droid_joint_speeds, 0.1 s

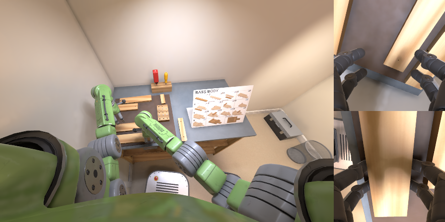R joints -50 0 72 7 29 -95 67, 381 160 26, 0 0 -100, 98 20 0, 56, tips 19 -36 146, 18 36 146, -18 35 146, -18 -35 146. L joints 26 -16 85 29 42 -121 52, 469 386 118, 0 0 -100, -80 -60 0, 75, tips 19 46 146, 18 -45 146, -18 -45 146, -18 45 146. Torso joints 817. Base. Camera 103 9 801, 55 5 -83, 10 -100 0

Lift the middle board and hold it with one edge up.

[0.00, 0.00, 0.00, 0.00, 0.00, 0.00, 0.00, 0.67, 0.000, 0.000, 0.000, 0.000, 0.000, 0.000, 0.000, 0.010, 0.010, 0.000, -0.005, 0.010, 0.00, 0.00, 0.00, 0.00, 0.00, 0.00, 0.00, 0.40, 0.000, 0.000, 0.000, 0.000, 0.000, 0.000, 0.000, 0.000, 0.000, 0.000, 0.000, 0.000, 0.000, 0.000, 0.000, 0.00]
